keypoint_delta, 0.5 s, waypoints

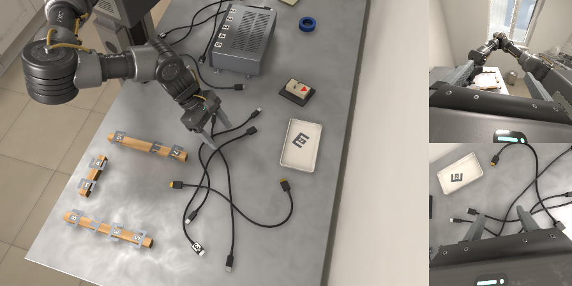R -31 835 521, 50 82 -29, -51 1 -86, 68. L -102 485 867, -55 7 -83, -83 6 56, 110. Base. Camera 940, -5 86 51, 100 6 0

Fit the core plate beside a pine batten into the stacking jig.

R380504489513487505525487499 L500500500
